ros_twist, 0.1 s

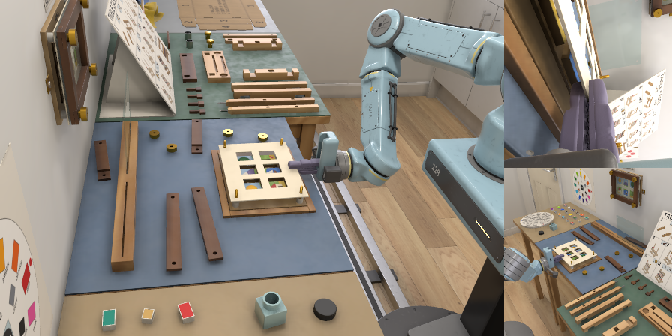R 452 -151 29, 100 2 0, 0 0 100, 1. Base. Camera 717 724 640, -16 -81 -56, -99 15 6

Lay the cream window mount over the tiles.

twist: {linear: {x: -0.001, y: -0.001, z: -0.017}, angular: {x: 0.00, y: 0.00, z: 0.00}}
gripper: {position: 0.016}
cmd_vel: {linear: {x: 0.000, y: 0.000}, angular: {z: 0.00}}
